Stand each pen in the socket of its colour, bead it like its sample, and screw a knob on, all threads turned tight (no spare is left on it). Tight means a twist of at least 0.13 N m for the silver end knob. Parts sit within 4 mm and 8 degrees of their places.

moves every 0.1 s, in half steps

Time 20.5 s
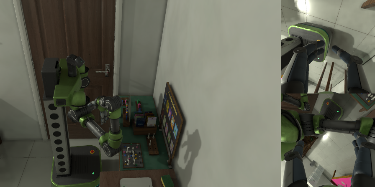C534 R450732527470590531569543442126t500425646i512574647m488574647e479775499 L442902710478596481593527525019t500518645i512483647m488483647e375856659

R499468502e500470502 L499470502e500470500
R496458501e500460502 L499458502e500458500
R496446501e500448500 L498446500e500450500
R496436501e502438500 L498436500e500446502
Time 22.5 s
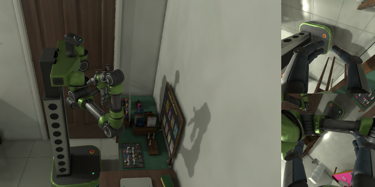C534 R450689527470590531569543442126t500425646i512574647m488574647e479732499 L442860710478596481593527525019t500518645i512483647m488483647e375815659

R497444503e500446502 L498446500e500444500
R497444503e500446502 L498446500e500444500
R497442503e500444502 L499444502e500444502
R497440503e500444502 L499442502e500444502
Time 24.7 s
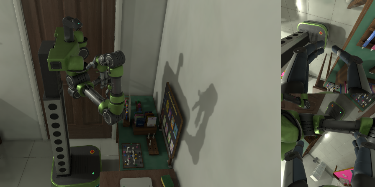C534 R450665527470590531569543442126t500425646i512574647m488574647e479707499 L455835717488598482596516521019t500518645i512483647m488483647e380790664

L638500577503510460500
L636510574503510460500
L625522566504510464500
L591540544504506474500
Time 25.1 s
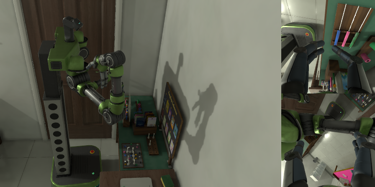C534 R450665527470590531569543442126t500425646i512574647m488574647e479707499 L476837728506598483599496516019t500518645i512483647m488483647e392791674

L554550520502504485500
L524542504
hold
L500510500
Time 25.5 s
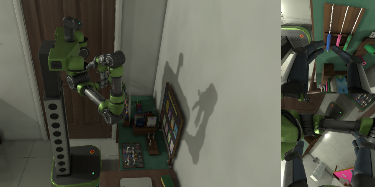C534 R450665527470590531569543442126t500425646i512574647m488574647e479707499 L482843729510598484599492515019t500518645i512483647m488483647e395791677

hold
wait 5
L497498503
hold
hold
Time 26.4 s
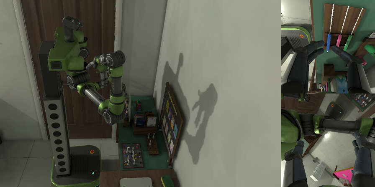C534 R450665527470590531569543442126t500425646i512574647m488574647e479707499 L481843729510598484599492515019t500518645i512483647m488483647e395791677

hold
L500512498
L503526495
L504538493500498498500
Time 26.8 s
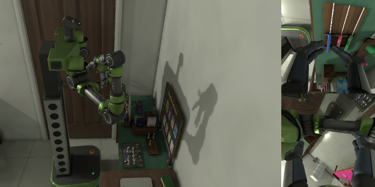C534 R450665527470590531569543442126t500425646i512574647m488574647e479707499 L482846729510598484599492515019t500518645i512483647m488483647e395791677

L507544494
L507546494
L505542495
L503530497
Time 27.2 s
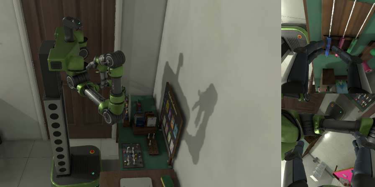C534 R450665527470590531569543442126t500425646i512574647m488574647e479707499 L483853728511598484598491516019t500518645i512483647m488483647e395791677

hold
hold
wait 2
Lt500496500i500505500m500505500
Lt500495500
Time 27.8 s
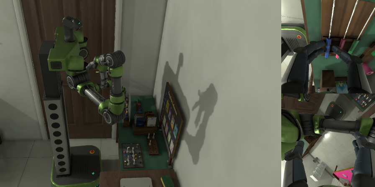C534 R450665527470590531569543442126t500425646i512574647m488574647e479707499 L483854728511598484598491516017t500518645i512483647m488483647e395791677

Lt500495500i500506500m500506500
Lt500495500i500506500m500506500
Lt500495500i500506500m500506500
Lt500498499i500502499m500502499
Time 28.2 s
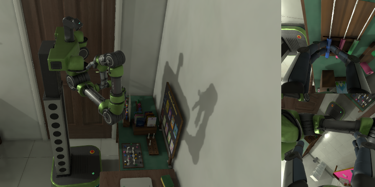C534 R450665527470590531569543442126t500425646i512574647m488574647e479707499 L483854728511598484598491516007t500513646i512489648m488489648e395791677

L498500500t500494497i500505497m500505497
Lt500490495i500507496m500507496
L498496500t500489495i500508497m500508497
L498480500i500508497
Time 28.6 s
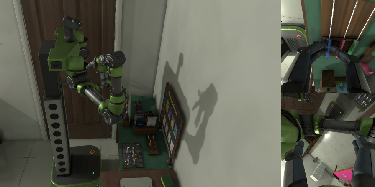C534 R450665527470590531569543442126t500425646i512574647m488574647e479707499 L483854728511598484598491516005t500512645i512489646m488490646e395791677

L498460500502502500500m500508497
L503438495508512490500
L508428490516522480500
L515440484523536468500
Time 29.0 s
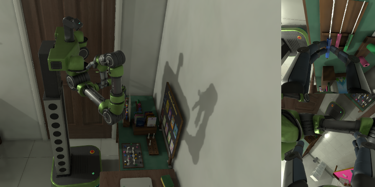C534 R450665527470590531569543442126t500425646i512574647m488574647e479707499 L484846727514598487599487511005t500512645i512489646m488489647e393791676

L518458481529544460500
L521476478532548455500
L521484478534550453500
L523488478536550452500
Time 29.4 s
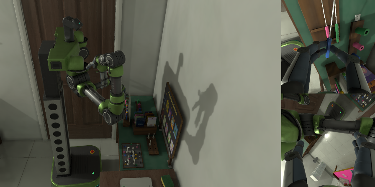C534 R450665527470590531569543442126t500425646i512574647m488574647e479707499 L488841724534594497592466483005t500512645i512489646m488489647e388791671

L524488480536552452500
L526488479536552452500
L525488477536552452500
L525488477536552452500
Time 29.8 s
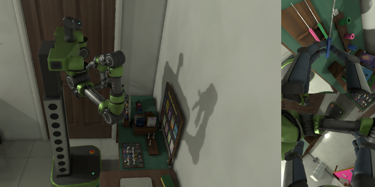C534 R450665527470590531569543442126t500425646i512574647m488574647e479707499 L492839720556583501572451451005t500512645i512489646m488489647e386791669

L525488477536552452500
L530486478535552450500
L532486478535552450500
L534486477535552450500
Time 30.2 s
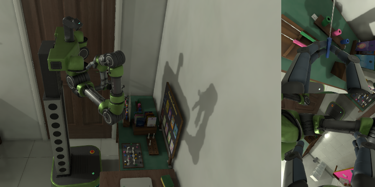C534 R450665527470590531569543442126t500425646i512574647m488574647e479707499 L497837716576565497541449425005t500512645i512489646m488489647e389791671

L533486475536552452500
L535484473536552452500
L536484472536552452500
L540482470536552452500
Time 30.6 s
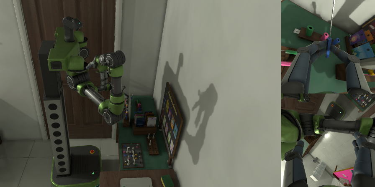C534 R450665527470590531569543442126t500425646i512574647m488574647e479707499 L503834712588545485505459409005t500512645i512489646m488489647e395791678

L546480468536552452500
L551478463536552454500
L558476459534552455500
L574476449531548459500
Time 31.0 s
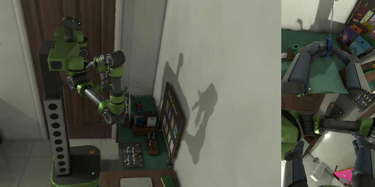C534 R450664527470590531569543442126t500425646i512574647m488574647e479707499 L511831706590527467471481406005t500512645i512489646m488489647e406789687

L587478442526540465500
L583488443519528475500
L567500455
L542504471
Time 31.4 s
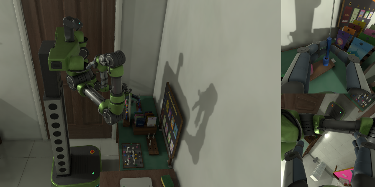C534 R450665527470590531569543442126t500425646i512574647m488574647e479707498 L524828697587518453453498412005t500512645i512489646m488489647e419785693

hold
hold
hold
hold
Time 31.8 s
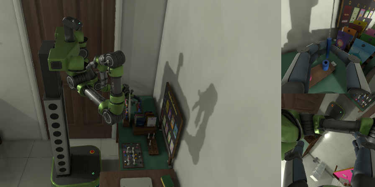C534 R450664527470590531569543442126t500425646i512574647m488574647e478707498 L527829695586517453452499412005t500512645i512489646m488489647e421784694

hold
L499504502500504502500
L501510504503508503500
L501514504505510503500
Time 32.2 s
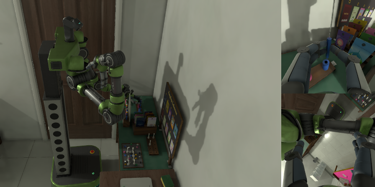C534 R450665527470590531569543442126t500425646i512574647m488574647e479707498 L527830695585518451450499413005t500512645i512489646m488489647e422784694

L501518504505512503500
L501522504505510503500
L499526502503508503500
L499526502
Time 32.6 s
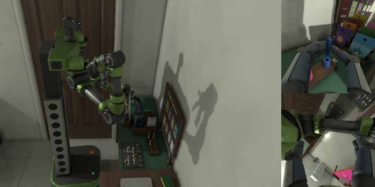C534 R450665527470590531569543442126t500425646i512574647m488574647e479707498 L528833695582521447446500416005t500512645i512489646m488489647e427781698

L498528500
L498528500
L498530500
L499530502
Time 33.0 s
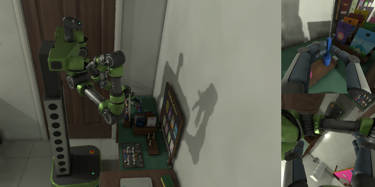C534 R450665527470590531569543442126t500425646i512574647m488574647e479707498 L528838695582521446445500416005t500512645i512489646m488489647e431779700

L498530500
L498522500
hold
hold
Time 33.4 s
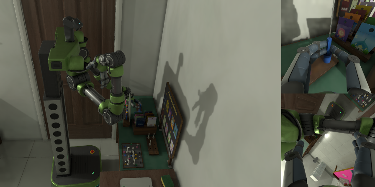C534 R450665527470590531569543442126t500425646i512574647m488574647e479707498 L528842695582521446445500416005t500512645i512489646m488490646e436775703

hold
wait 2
Lt500495498i500504498m500504498
Lt500501500i500501500m500501500
Lt500501500i500498500m500498500
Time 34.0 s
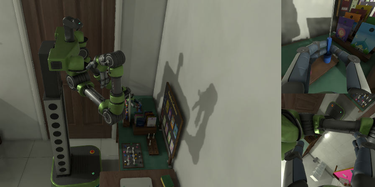C534 R450665527470590531569543442126t500425646i512574647m488574647e479707498 L528842695582521446445500416007t500513645i512489646m488489647e436775703

Lt500502500i500497500m500497500
Lt500502500i500497500m500497500
hold
Li500498500m500498500
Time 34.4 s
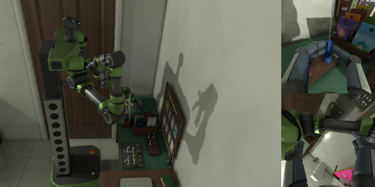C534 R450665527470590531569543442126t500425646i512574647m488574647e479707498 L528842695582521446445500416012t500516645i512486647m488486647e436775703

Lm500498500
L487498507t500501500
L471496517i500499500
L448488533498498500500
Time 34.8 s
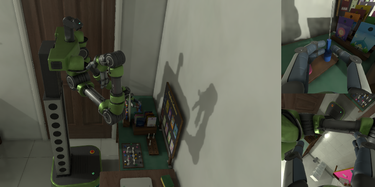C534 R450665527470590531569543442126t500425646i512574647m488574647e478707498 L526842696582522446445500416015t500517645i512485647m488484647e435776703

L425472547495494505500
L422466550487484514500
L439472536477470524500
L462484520469458534500
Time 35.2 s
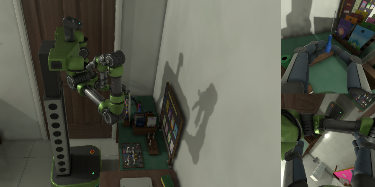C534 R450664527470590531569543442126t500425646i512574647m488574647e479707498 L515838703585525453454489412015t500517645i512484647m488484647e420784698

L478492510462450540500
L484496510461448543500
L482496511459446543500
L479496515459446541500
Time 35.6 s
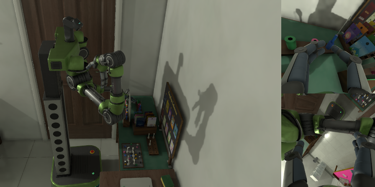C534 R450665527470590531569543442126t500425646i512574647m488574647e479707499 L513838705588538471485464408015t500517645i512484647m488484647e407789688

L476498518459446541500
L474498521459448541500
L471498524461448543500
L470498528461448543500
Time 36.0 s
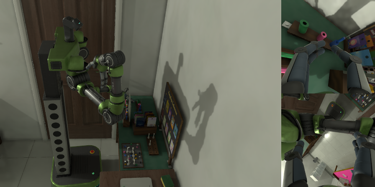C534 R450665527470590531569543442126t500425646i512574647m488574647e479707499 L509838709583554486521445419015t500517645i512484647m488484647e397791679

L466498531461446543500
L463498536459446543500
L460500539459446543500
L459500541461446543500
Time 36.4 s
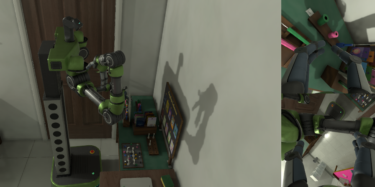C534 R450665527470590531569543442126t500425646i512574647m488574647e479707499 L503838715571570495556440443015t500517645i512484647m488484647e391791673

L457500543461446543500
L456500546461446543500
L454500548461446543500
L451500551461446543500
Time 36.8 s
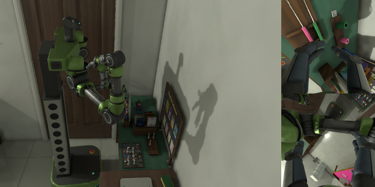C534 R450665527470590531569543442126t500425646i512574647m488574647e479707499 L496839722554584497581447475015t500517645i512484647m488484647e388791671

L451502551462446544500
L454508548461448543500
L463522544464452540500
L477536532471462532500
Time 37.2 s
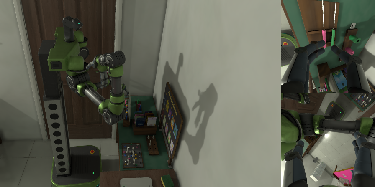C534 R450665527470590531569543442126t500425646i512574647m488574647e479707499 L490841728537592491593463505015t500517645i512484647m488484647e390791673

L494548516482476521500
L503546505490488511500
hold
L502514500
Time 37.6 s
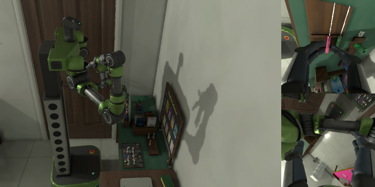C534 R450665527470590531569543442126t500425646i512574647m488574647e479707499 L489848730529595487595473518015t500517645i512484647m488484647e393791676

L500504500
hold
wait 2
L501510498
L505522497
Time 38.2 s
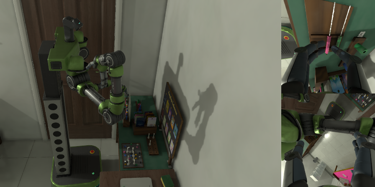C534 R450665527470590531569543442126t500425646i512574647m488574647e479707499 L489848730529595487595473518015t500517645i512484647m488484647e393791676

L509532494500498500500
L511532493
L507524496
hold
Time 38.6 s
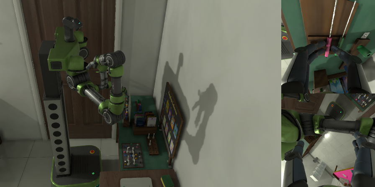C534 R450665527470590531569543442126t500425646i512574647m488574647e479707499 L491853729529595487595473518015t500517645i512484647m488484647e394791676

hold
hold
hold
Lt500495500i500505500m500505500
hold
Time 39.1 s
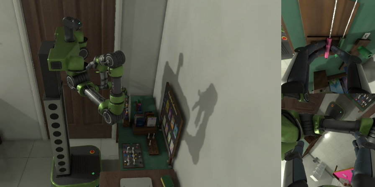C534 R450665527470590531569543442126t500425646i512574647m488574647e479707499 L491854729529595488595473518013t500516645i512485647m488485647e394791677

Lt500495500i500505500m500505500
Li500505500m500506500
Lt500498499i500502499m500502499
Lt500494497i500504498m500504498
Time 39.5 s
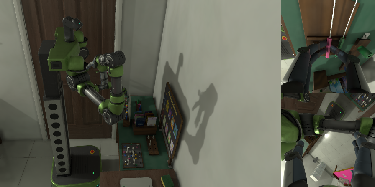C534 R450665527470590531569543442126t500425646i512574647m488574647e479707499 L491854729529595488595473518007t500513646i512489647m488489647e394791677

Lt500490495i500507496m500507496
Lt500489495i500508496m500508496
L498488500t500490496i500508497
L498468500
